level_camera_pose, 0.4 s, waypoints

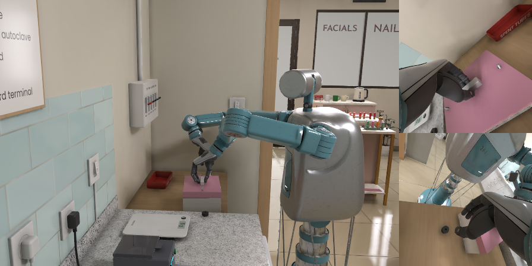R 38 511 1732, 0 100 -1, 73 -1 -69, 34, tips 15 22 124, 21 71 125, 4 71 125. L 15 526 1540, 0 100 0, 100 0 1, 13, tips 16 -32 125, 21 -60 126, 4 -60 126. Base. Camera 1508, 0 20 98, 100 -1 0
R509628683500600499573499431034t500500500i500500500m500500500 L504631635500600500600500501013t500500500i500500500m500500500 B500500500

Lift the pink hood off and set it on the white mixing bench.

L504628635500600500600500501000t501491497i499506497m500503498
